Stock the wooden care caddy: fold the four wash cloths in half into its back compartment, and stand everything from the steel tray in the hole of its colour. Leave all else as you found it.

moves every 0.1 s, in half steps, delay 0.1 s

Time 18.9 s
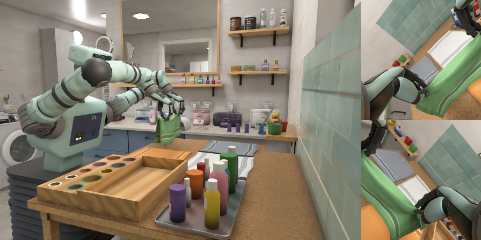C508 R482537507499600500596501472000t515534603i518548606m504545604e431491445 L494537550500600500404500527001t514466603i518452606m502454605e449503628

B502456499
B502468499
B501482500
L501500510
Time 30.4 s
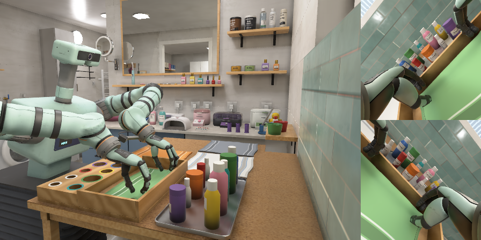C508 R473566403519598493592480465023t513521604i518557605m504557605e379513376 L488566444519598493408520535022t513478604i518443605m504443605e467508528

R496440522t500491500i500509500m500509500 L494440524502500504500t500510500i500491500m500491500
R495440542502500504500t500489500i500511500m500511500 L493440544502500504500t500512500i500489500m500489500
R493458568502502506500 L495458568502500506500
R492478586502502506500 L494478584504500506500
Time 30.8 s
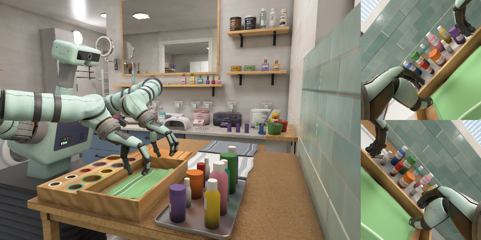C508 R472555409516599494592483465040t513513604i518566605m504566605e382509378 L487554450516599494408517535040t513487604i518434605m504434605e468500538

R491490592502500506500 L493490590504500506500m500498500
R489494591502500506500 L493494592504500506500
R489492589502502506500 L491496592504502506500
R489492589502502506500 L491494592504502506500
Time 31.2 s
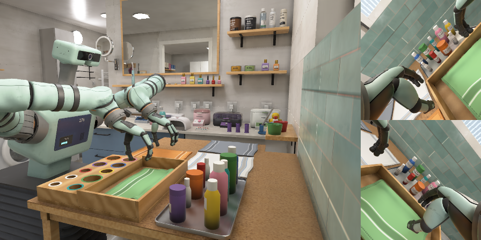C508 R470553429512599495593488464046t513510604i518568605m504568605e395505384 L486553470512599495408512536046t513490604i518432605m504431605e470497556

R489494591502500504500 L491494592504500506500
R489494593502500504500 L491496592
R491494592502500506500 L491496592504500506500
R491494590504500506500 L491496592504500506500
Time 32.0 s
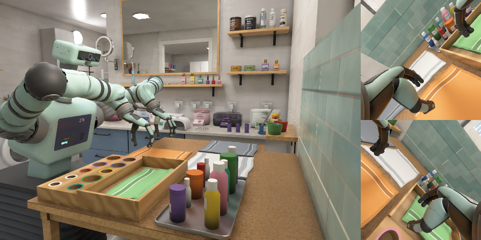C508 R466554469504600498592496462046t513510604i518568605m504568605e421499410 L483554509504600498407505538046t513490604i518432605m504431605e460501596

R493530574502500504500 L495532574504500504500
R491528566504500502500 L493530566
R492522554504500502500 L494522554502500504500
R493516540 L495516542
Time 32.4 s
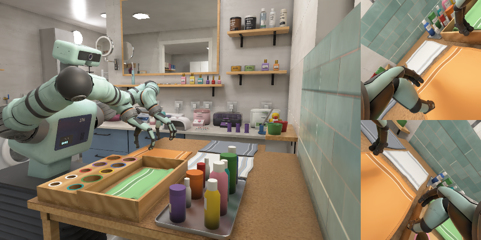C508 R465561485501600499592499462046t513510604i518568605m504568605e430501423 L482561526501600499408502538046t513490604i518432605m504431605e451506610

R496512528 L496512530502500502500
R497508518 L497506518
R497502508 L497502508
hold
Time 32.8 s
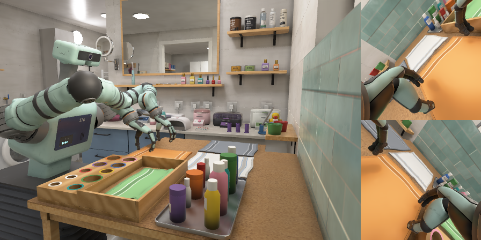C508 R464564491500600499592500462046t513510604i518568605m504568605e432502428 L481564532500600500408500538046t513490604i518432605m504431605e448508614

hold
hold
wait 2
R496498496 L496496496
hold
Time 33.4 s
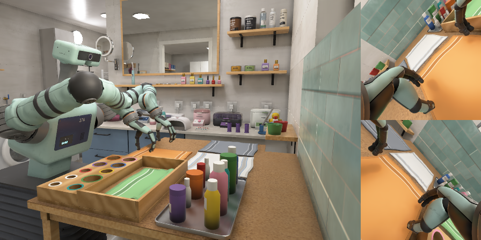C508 R464564491500600500592500462046t513510604i518568605m504568605e432502427 L481564532500600500408500538046t513490604i518432605m504431605e448508614

hold
R496496498 L498496498
hold
hold
R498502500 L496502500
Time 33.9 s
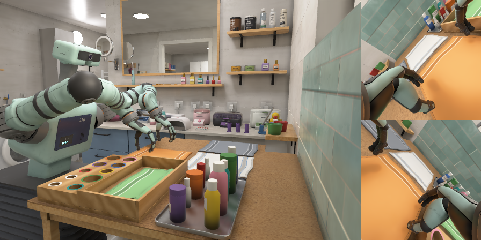C508 R464564490500600500592500462046t513510604i518568605m504568605e431502427 L481564531500600500408500538046t513490604i518432605m504431605e448508613

R498510500 L496508500
R498518498 L498516498
R498522498 L498522498
R498528498502500502500 L498528500
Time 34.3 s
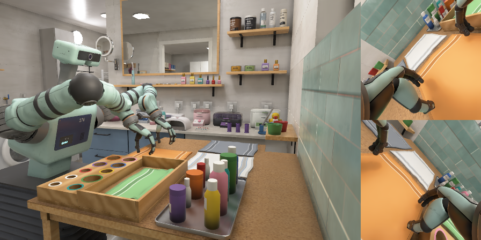C508 R464568490500600500592500462046t513510604i518568605m504568605e433505428 L481568531500600500408500538046t513490604i518432605m504431605e449509613

R498532500 L498532500
R498530500500500500500 L498530500
R498524500 L498524500
R498516498 L496516500
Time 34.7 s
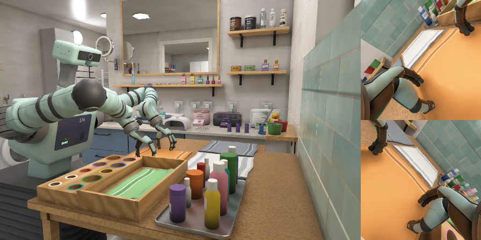C508 R464575490499600500592501462046t513510604i518568605m504568605e434509428 L482575531500600500408500538046t513490604i518432605m504431605e451511612

R498510498 L496508500
L498504500
R498504498
R498504498 Lt500500501i500500501
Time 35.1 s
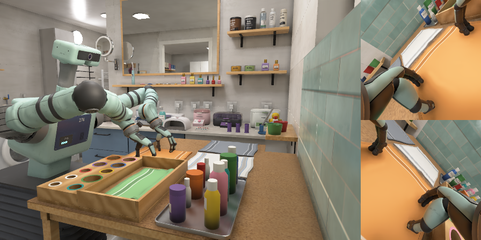C508 R464576490500600500592500462046t513510604i518569605m504568605e434510428 L481576531500600500408500539046t513490604i518432605m504431605e451512612

Rm499501500
Rt500502500i500498500m499499500 Lt500498501i500502501m500501501
Rt500506500i500497500m500499500 Lt500496500i500502500
Rt501513499i500492500m500496500 Lt500488498i500508499m500503500
R498504498500502500500t502524495i499485498m500492499 L498502498500500498500t501476495i500515497m500507498e503484490
Rt503535489i499477495m500488497 Lt503465489i499523494m500513497e501470486
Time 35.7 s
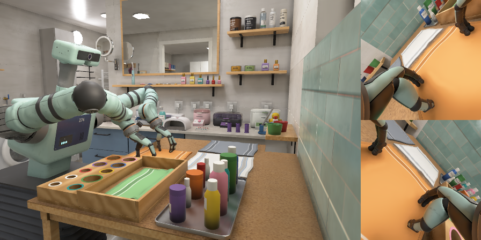C508 R465576490500600500592500461034t513518604i518564605m504566605e434510428 L482576531501600500408501538034t513482604i518437605m504433605e451510612

R498502500500500500500t503530489i499478494m500487497 L498502500t503470489i499521494m500513497
R496500500t501516494i500485496m500490498 Lt502484494i500514497m500510499
Rt500502501i500493499m500495501 Lt500497500i500507500m500505501
Rt499498502i500496500m500499502 Lt500501501i500504500m500502501
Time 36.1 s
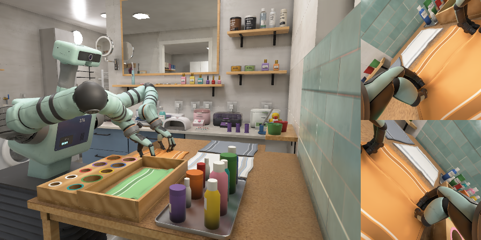C508 R465576490500600500592500461004t515537599i517553603m504554603e435510429 L482577531501600500408501539005t514464600i518448604m504445603e451508611

R496500500500500500500t499497502i500497500 Lt499502501i500503500
Rt499493503i500500501m500502501 Lt499506502i500499500m500499501
Rt499487504i500504501m500504501 Lt499512503i500495501m500496501
R496502500t499485503i500506501m500505501 Lt499514503i500493501
Rt499487502i500507501m500505501 Lt499513502i500493501m500495501
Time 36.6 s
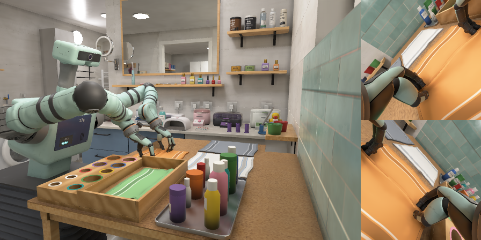C508 R465576490501600500592499461013t514529603i517554604m504555604e435510429 L481576531501600500408501539014t513471603i518446604m504444604e451508611

Rt499488501i501507501m500505501 Lt499511502i500493502m500496502
Rt499490501i501506501 Lt499510502i500494502m500496502
Rt499491501i501506501m500504501
Rt500498501i500502501m500502501 Lt500501500i500499500m500499500
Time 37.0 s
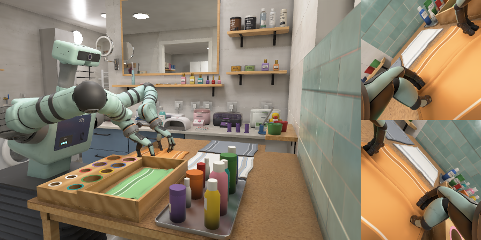C508 R464576490501600500592499461026t513520604i518558605m504559604e435510429 L481576531501600500408501539026t513480604i517442606m504441605e451508611

Rt501509499i500496499m500498500 Lt501493499i500504499m500502500
Rt502519495i499489497m500495498 Lt501489498i500507498m500503499
Rt503526491i499485495m500492497 Lt501485497i500509498m500504499
Rt503528488i499483494m500490497 Lt502481494i500512497m500506498
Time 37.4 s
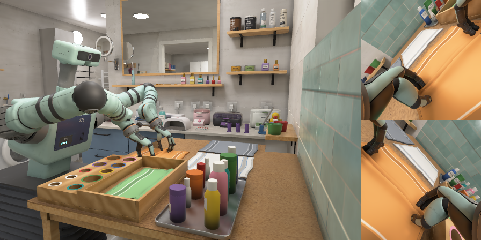C508 R465576490501600500592499461008t514532601i517551603m504555603e435510429 L482576531501600500408501539017t513474603i518446604m504443605e451508611

Rt502518492 Lt502480492i499513496m500508498
Rt502519491i500485495m500493499 Lt502479490i499515494m500509497
Rt502519491 Lt502482492m500507498
Rt502518492 Lt502484493i500513495
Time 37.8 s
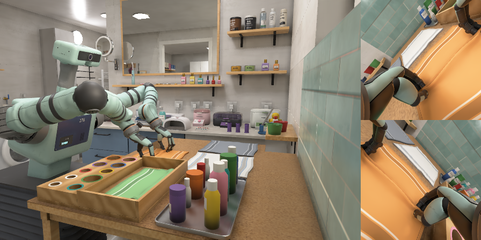C508 R465576490501600500592499461003t515535601i518550603m504550603e435510429 L482576531501600500408501539003t513465601i517450604m503449603e451508611

Rt502520490i499484494m500493498 Lt503480490i500516494m500507498
Rt501519491
Rt502522488i499482492m500492497 Lt503477488i499519492m501508497
Rt502524487i499481492m500492497 Lt503476487i499520491m501508497
Lm501509497
Ri499480492m501492497 Lt502475486
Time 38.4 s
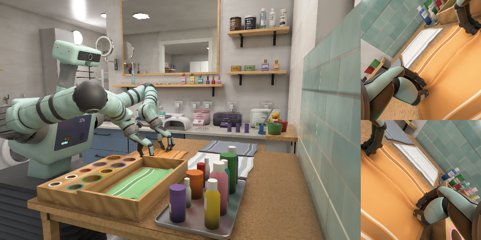C508 R465576490501600500592499461002t514535602i516550604m503548603e435510429 L482576531501600500408501538002t514465602i519450604m504450604e451508611

Rt504525487m501492497 Li498520491m500509496
Ri502480491
Rt504526486i501479490m500492496 Li499521491
Rm501491496 Lm500509496
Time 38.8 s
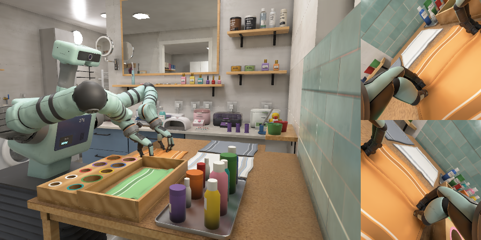C508 R465576490501600500592499461001t513535602i516549604m503548604e434510429 L481576531501600500408501539002t513465602i516450605m504451604e451508611

Rt504526485m501491496
L498500502t504474486i500521490
R498496500 L498492502m500509496
R498488500 L498484502
R496476500t503527485 L498476500m500510496
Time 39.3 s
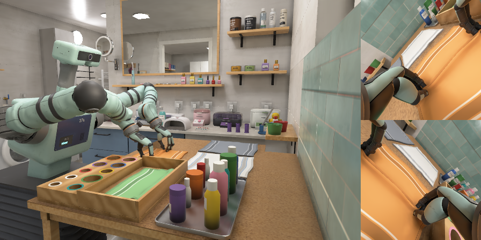C508 R465575490500600500592500461001t514535602i517549605m504548604e434509428 L482575532501600500408501538002t514465602i519451605m504451604e450508611

R496468500 L496468498502500500500t503473485i497522490
R496466498 L496464498e494482498
R496466498i499478490m500491495e494490494 L498464498
R498466498500500502500m500490495 L498466498500500502500t503472484i497522489m501510495
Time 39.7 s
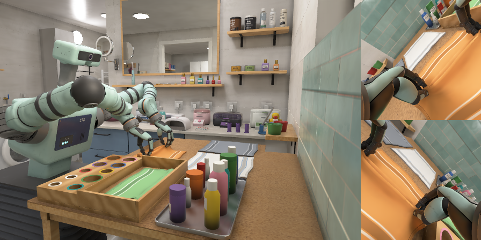C508 R464568490500600500592500461001t514535602i517549605m504548604e433505428 L481568531501600500408501539001t514466603i519451605m503452605e448505612

R498468498 L500468498
R498466500t503528484 L500464500
R498464498i499478489 L498462500
R498458498 L498458498
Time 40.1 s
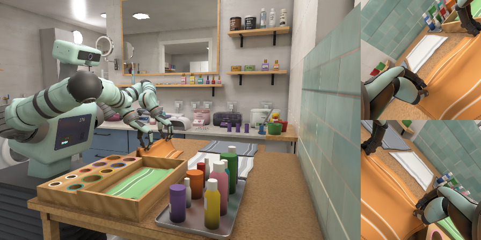C508 R465561490499600500592500461001t514534603i517549605m504547604e431501427 L482561531500600500408500539001t514466603i518451605m505452604e446503613

R498450498 L498450496
R500446496 L498446496
R500446496 L500444498
R500446498500498500500 L500444498
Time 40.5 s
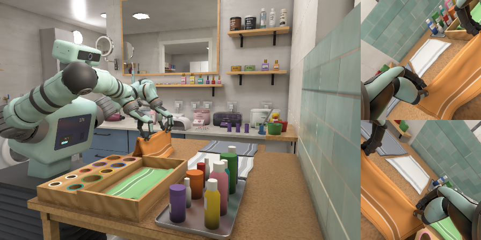C508 R465550490500600500592500461001t514534603i517549605m504547604e427494426 L482550531500600500408500539001t514466603i518451605m505452604e444501613

R500444498e486480495 L498444496
R500442496e486480497 L498444496
R499446492e484480495 L501444492
R501450480e483482489 L501450480
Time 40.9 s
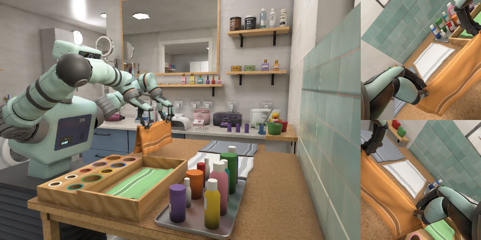C508 R465538489499600500593501462001t514534603i517549605m504547604e424489426 L483538530500600500408500539001t513466603i518451605m505452604e444498612

R503460464e480488472 L502460466
R504474448e479498458 L502474448
R505488434e480508448 L503486434500498500500e532464440
R508494424 L505492426e533464432
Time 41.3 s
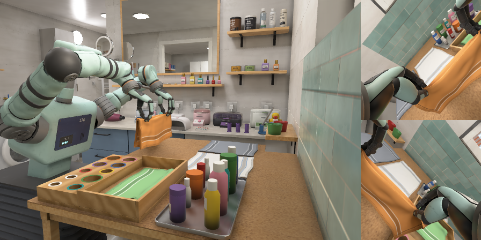C508 R467533479499600500592501462001t514534603i517549605m504547604e419488417 L484532520499600501408499538001t513466603i518451605m505452604e449491602

R506494422498498500500 L506494422
R506496420 L504498422
R506496420 L504496420
R506496420 L506496420500498498500
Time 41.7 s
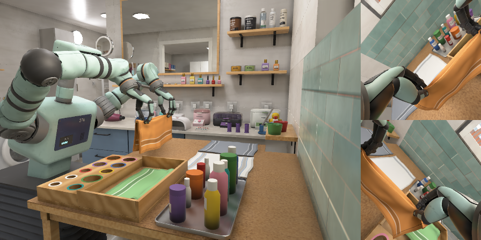C508 R469532461499600500593500463001t514534603i517549605m504547604e411491404 L485532502499600501407499538001t513466603i518451605m505452604e456485586

R506496420 L506496420
R506496420 L506496420
R508496420500498500500 L506498420498500500500
R508494420 L506496420
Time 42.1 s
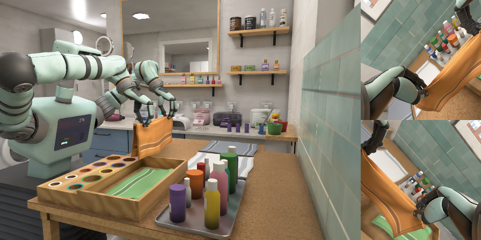C508 R471532443499600500593501464001t514534603i517549605m504547604e402495393 L487532484499600502407499537001t513466603i518451605m505452604e460482567

R508494422 L506496422498498500500
R506494424 L505496426
R505496428 L505496428
R507498436 L505498436498500498500
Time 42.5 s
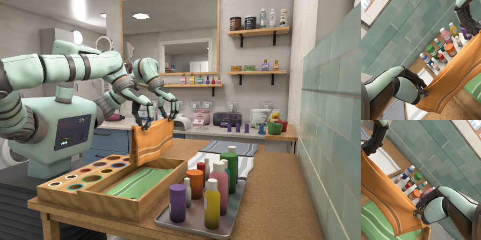C508 R473532426499600500593501464001t514534603i517549605m504547604e394498387 L489531467499600502407498536001t513466603i518451605m505452604e460483550

R506500442498498498500 L504502444
R506502446 L506504446
R504506448 L506506448
R503506452 L505508452
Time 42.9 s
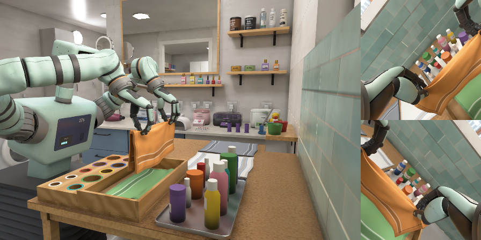C508 R474533413500600500594500465001t514534603i517549605m504547604e389501383 L490532454499600501407499536001t513466603i518451605m505452604e459486537

R505506456 L505508456
R505506462 L505508464
R502504470 L504506470
R501502480 L501502480
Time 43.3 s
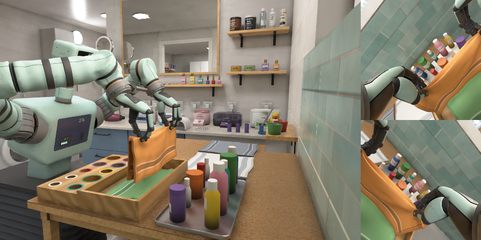C508 R476535403500600500594500465001t514534603i517549605m504547604e386503381 L491535445499600501407499536001t513466603i518451605m505452604e458490528

R501500488 L501500488
R498498496
L498498502
L498498504498498500500
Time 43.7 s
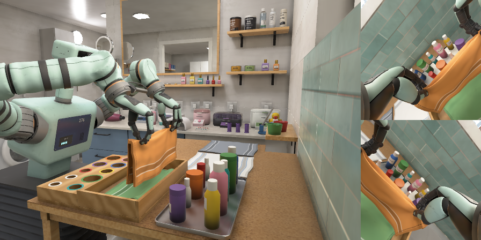C508 R476536401500600499594500465001t514534603i517549605m504547604e386504381 L492535443500600501407499536001t513466603i518451605m505452604e458491526

hold
hold
hold
hold
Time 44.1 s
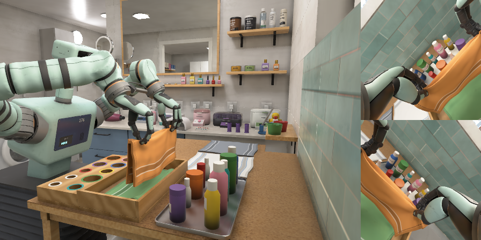C508 R476536401500600499594500465001t514534603i517549605m504547604e386504381 L492535443499600500406499535001t513466603i518451605m505452604e458491526

R500496504 L498496506
R500496506 L499496508
hold
hold
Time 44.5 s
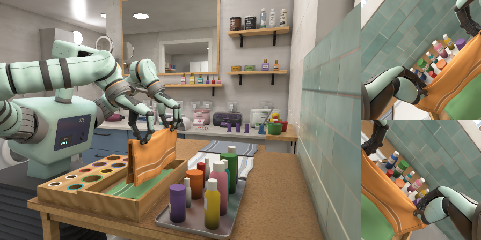C508 R476536402500600499594500465001t514534603i517549605m504547604e386504381 L492535443499600500406499535001t513466603i518451605m505452604e458491526

hold
hold
R498496504
hold
hold
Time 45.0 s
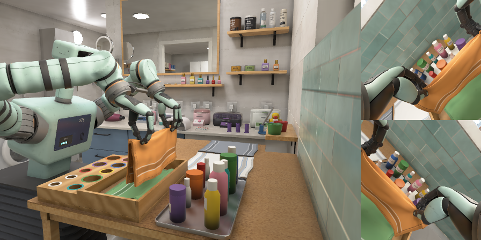C508 R476536402500600499594500465001t514534603i517549605m504547604e386504381 L492535443499600500406499535001t513466603i518451605m505452604e458491526

R502502502 L500502502
R504508500502500500500 L502508500
R502514500 L502516500
R500518502 L500520502500500498500
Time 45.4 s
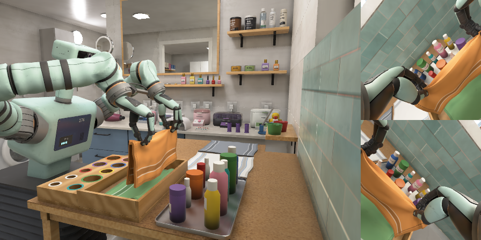C508 R477537402500600500594500465001t514534603i517549605m504547604e386505381 L492537443499600500406499535001t513466603i518451605m505452604e459492526

R496522504 L494524504
R487524507 L487526507e502504500
R481524509 L481526509
R477524510 L477524510
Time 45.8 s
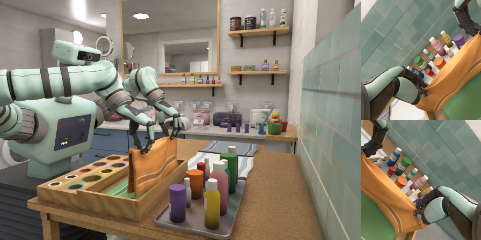C508 R475543402500600500594500465001t514534603i517549605m504547604e384507380 L491543443500600500406500535001t513466603i518451605m505452604e459492526

R475522510 L475522510
R475522512500498500500 L475522510
R475522510 L475522510498500498500
R475522510500500500500 L475522512
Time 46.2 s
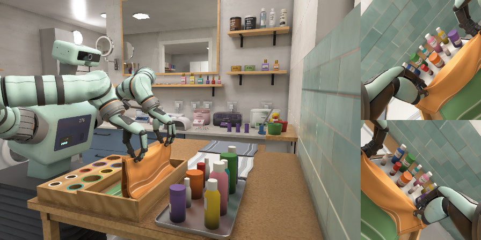C508 R470549404500600500594500465001t514534603i517549605m504547604e380508378 L486549445501600500406501535001t513466603i518451605m505452604e459491528

R475522512500500498500 L475522512
R475522512 L475522510500500500500
R475522510498500498500 L475522510500500498500
R475522510 L475522512
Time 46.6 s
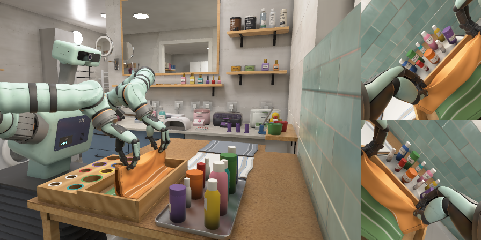C508 R465555406502600500594498465001t514534603i517549605m504547604e376510377 L480555447502600499406502535001t513465603i518451605m505452604e459491528

R475520510 L473522512498500498500
R473520510500500500500 L473522510
R473520512500500498500 L473520510
R473520512 L473520512500500498500
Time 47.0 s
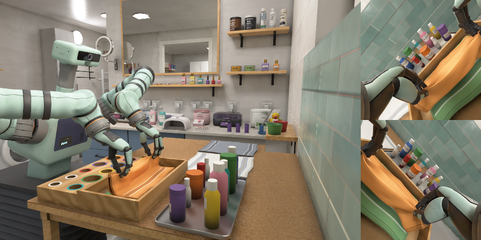C508 R459560408503600499594497465001t514535603i517549605m504547604e372511376 L475560449504600499407504535001t513465603i518451605m505452604e459491528

R473520512498500498500 L473520512
R473518512 L473518510
R475516510 L477516510
R479514509 L481514511
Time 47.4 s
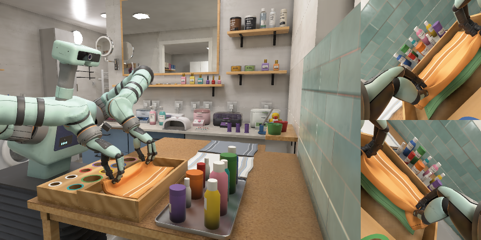C508 R454565410505600498594495465001t514535603i517549605m504547604e369512375 L469565451505600499407505535001t513465603i518451605m505452604e458490526

R485510507 L485510507
R490506505 L490506505
hold
L496498504
